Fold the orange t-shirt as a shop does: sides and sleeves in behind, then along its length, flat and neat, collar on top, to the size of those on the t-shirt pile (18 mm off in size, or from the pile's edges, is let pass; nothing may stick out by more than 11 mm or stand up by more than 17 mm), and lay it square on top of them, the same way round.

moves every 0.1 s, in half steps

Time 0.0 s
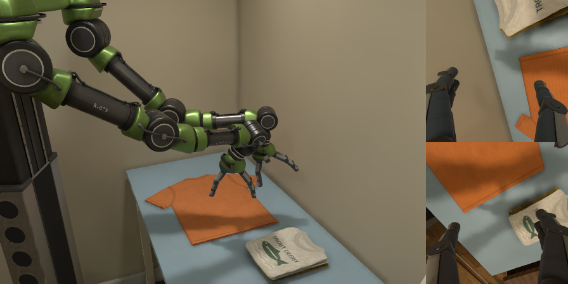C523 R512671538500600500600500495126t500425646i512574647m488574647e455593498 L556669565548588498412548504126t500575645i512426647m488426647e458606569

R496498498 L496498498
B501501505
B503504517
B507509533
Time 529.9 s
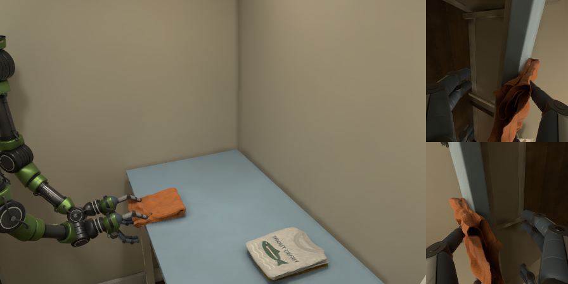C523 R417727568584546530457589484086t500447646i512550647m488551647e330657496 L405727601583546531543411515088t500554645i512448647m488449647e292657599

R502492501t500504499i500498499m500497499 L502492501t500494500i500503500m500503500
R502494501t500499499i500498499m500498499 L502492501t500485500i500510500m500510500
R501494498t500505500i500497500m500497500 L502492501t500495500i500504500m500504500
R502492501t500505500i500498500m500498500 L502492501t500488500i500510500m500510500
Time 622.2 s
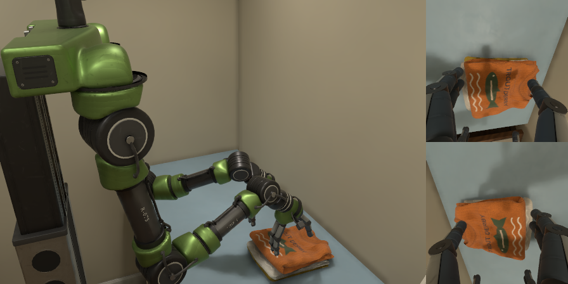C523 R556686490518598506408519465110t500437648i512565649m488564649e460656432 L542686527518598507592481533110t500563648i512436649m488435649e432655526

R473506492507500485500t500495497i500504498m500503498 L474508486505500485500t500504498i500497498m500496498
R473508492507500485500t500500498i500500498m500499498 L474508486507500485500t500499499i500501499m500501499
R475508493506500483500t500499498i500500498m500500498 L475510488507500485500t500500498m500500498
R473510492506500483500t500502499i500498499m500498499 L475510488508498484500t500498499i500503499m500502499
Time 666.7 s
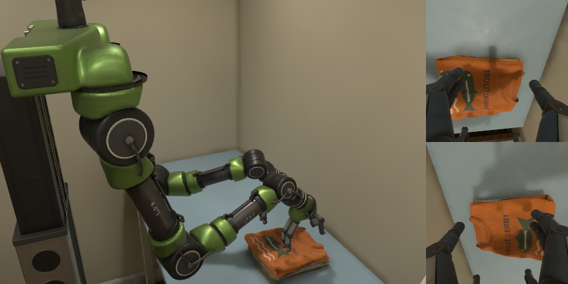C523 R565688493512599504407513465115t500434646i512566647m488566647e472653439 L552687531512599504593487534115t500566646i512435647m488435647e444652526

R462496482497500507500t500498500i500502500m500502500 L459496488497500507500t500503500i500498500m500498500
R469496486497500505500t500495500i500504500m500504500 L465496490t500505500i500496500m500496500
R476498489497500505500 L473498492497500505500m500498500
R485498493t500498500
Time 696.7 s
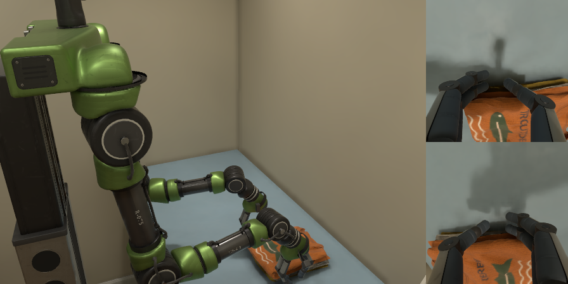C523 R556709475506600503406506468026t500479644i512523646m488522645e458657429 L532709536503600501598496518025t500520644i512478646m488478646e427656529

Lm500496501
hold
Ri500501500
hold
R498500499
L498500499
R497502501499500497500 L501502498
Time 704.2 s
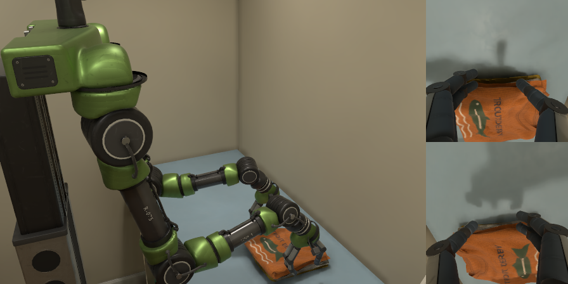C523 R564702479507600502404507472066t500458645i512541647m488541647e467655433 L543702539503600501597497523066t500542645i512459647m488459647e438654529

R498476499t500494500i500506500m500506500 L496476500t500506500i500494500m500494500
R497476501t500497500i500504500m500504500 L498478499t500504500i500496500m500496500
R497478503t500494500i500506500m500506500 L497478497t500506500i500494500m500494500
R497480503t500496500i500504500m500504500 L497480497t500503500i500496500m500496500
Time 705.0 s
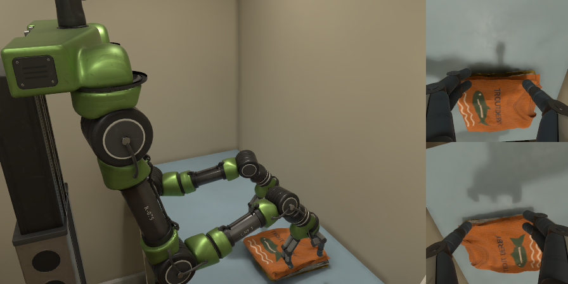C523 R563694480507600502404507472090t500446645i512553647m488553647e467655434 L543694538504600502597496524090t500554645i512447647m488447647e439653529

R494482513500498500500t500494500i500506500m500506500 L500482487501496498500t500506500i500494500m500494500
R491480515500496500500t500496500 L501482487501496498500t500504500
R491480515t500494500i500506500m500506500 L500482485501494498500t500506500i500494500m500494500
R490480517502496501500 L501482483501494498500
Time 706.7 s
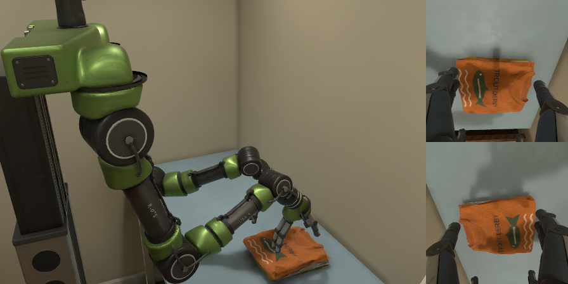C523 R559686490506600503406507466126t500426645i512573647m488573647e469654437 L545686529507600503594493534126t500574645i512427647m488427647e441653526

R493492497 L492492498501500498500
R485486493502500496500 L484486497502500496500
R478480490503500495500 L476482495503500495500
R469476486502498490500 L468476492502500492500
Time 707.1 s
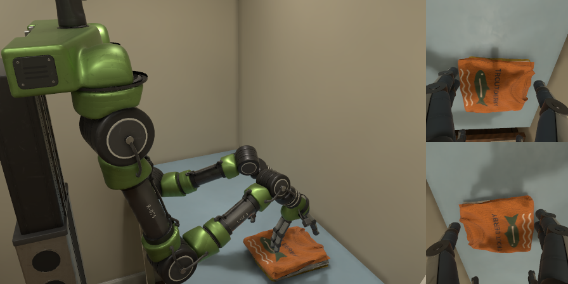C523 R558684489508600503406508466126t500426645i512573647m488573647e467654436 L544684529508600503594491534126t500574645i512427647m488427647e439653526

R464472483502498490500 L460472490502500490500
R458470481503500488500 L455468488503500488500
R456468480503500488500 L450468488505500489500
R453470478503500488500 L450470488505500489500
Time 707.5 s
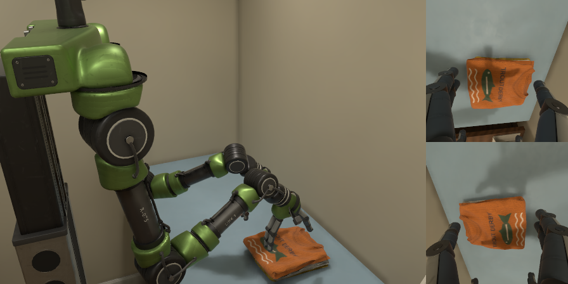C523 R551679486515599505407516466126t500426645i512573647m488573647e460656432 L536679527515599505593484534126t500574645i512427647m488427647e431655526

R453472478505500489500 L450472488505500489500
R451474477505500489500 L449474487503500488500
R450476479505500489500 L446476488503500488500
R449478476503500488500 L444478487505500489500
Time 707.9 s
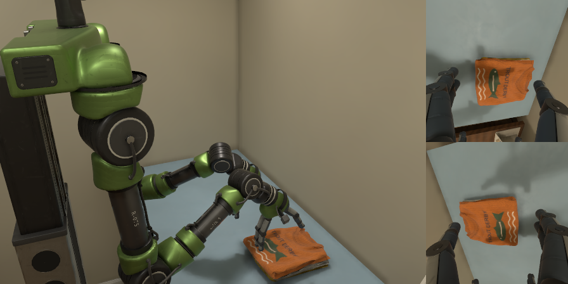C523 R544675483521597508409523466126t500426645i512573647m488573647e451657426 L528675525522597507591477533126t500574645i512427647m488427647e421657527

R447480476503500488500 L442480487505498489500
R447480476506500487500 L443482485505500489500
R446482475506500487500 L441482484503500488500
R444482474506500487500 L441482486504500486500
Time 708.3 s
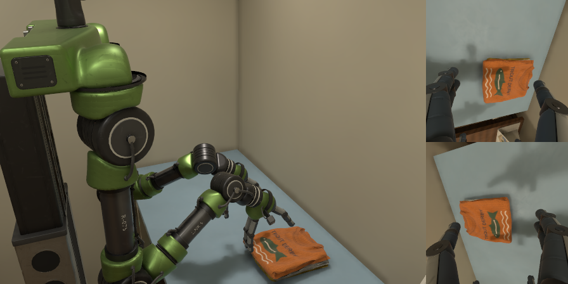C523 R535671479528595511411530467126t500426645i512573647m488573647e441657418 L519671523528595510590470533126t500574645i512427647m488427647e410657528

R442484473503500488500 L439484485504500486500
R440486472503500488500 L437484484506500487500
R442486473503500488500 L438486482505500489500
R447490476505500489500 L443490485504500491500
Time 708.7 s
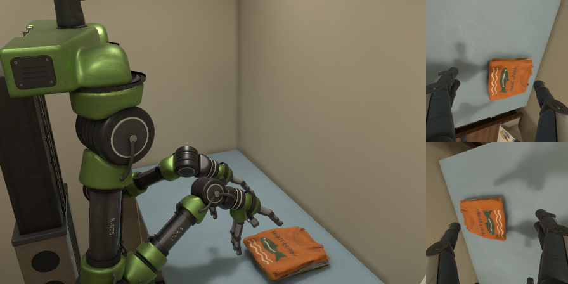C523 R527669475534593512413537468126t500426645i512573647m488573647e431654408 L510669521535593512587463532126t500574645i512427647m488427647e398656533

R455492479504500491500 L450492488504500491500
R467494485503500493500 L464496492
R478496490 L477496494502500496500
R489498495 L488498497501500498500
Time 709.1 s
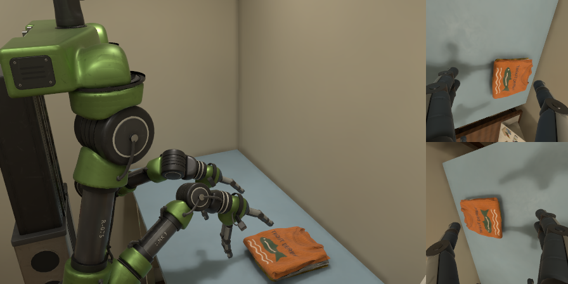C523 R519668472540591515415542469126t500426645i512573647m488573647e425651400 L502667519539591514585458531126t500574645i512427647m488427647e391654537

R495500497
hold
hold
hold
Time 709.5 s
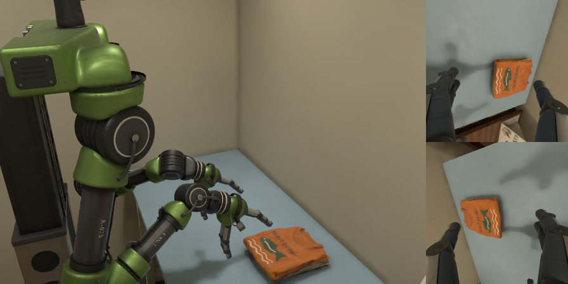C523 R519668472540591515415542469126t500426645i512573647m488573647e424651399 L501667519540591515585458531126t500574645i512427647m488427647e390654538

hold
hold
hold
hold
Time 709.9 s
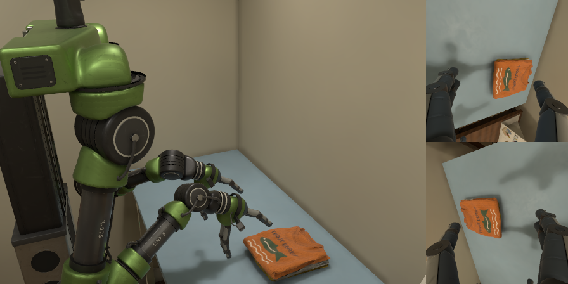C523 R518668472540591515415542469126t500426645i512573647m488573647e424651399 L501667519540591515585458531126t500574645i512427647m488427647e390654538

hold
hold
hold
hold
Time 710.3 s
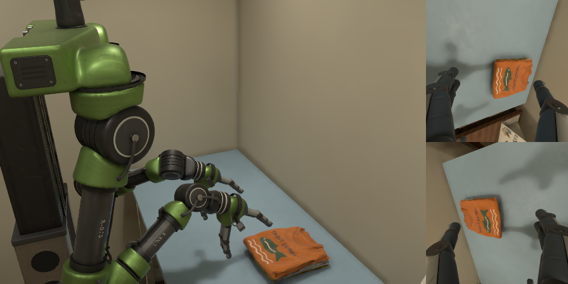C523 R518668472540591515415542469126t500426645i512573647m488573647e424651399 L501667519540591515585458531126t500574645i512427647m488427647e390654538

done
